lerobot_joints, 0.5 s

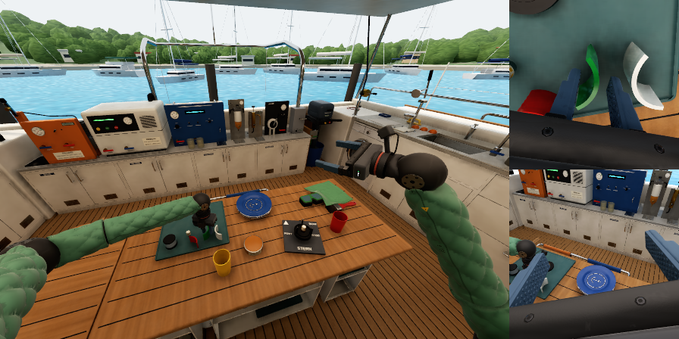R joints 21 43 2 142 -119 61 -4, 630 -238 568, 76 63 -16, 65 -72 26, 110. L joints 54 47 -77 99 64 -80 -139, 738 251 49, 0 0 -100, -18 -98 0, 31. Torso joints 792. Camera 152 0 812, 84 0 -54, 0 -100 0
{"right_j1.pos": 20.7, "right_j2.pos": 42.9, "right_j3.pos": 2.0, "right_j4.pos": 141.8, "right_j5.pos": -118.7, "right_j6.pos": 60.7, "right_j7.pos": -4.4, "right_grip.pos": 100, "left_j1.pos": 54.5, "left_j2.pos": 47.0, "left_j3.pos": -76.6, "left_j4.pos": 99.0, "left_j5.pos": 64.1, "left_j6.pos": -80.4, "left_j7.pos": -139.3, "left_grip.pos": 29, "t1.pos": 791.9}

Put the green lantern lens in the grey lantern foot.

{"right_j1.pos": 20.7, "right_j2.pos": 42.9, "right_j3.pos": 2.0, "right_j4.pos": 141.8, "right_j5.pos": -118.7, "right_j6.pos": 60.7, "right_j7.pos": -4.4, "right_grip.pos": 100, "left_j1.pos": 54.5, "left_j2.pos": 47.0, "left_j3.pos": -76.6, "left_j4.pos": 99.0, "left_j5.pos": 64.2, "left_j6.pos": -80.4, "left_j7.pos": -139.3, "left_grip.pos": 0, "t1.pos": 791.8}
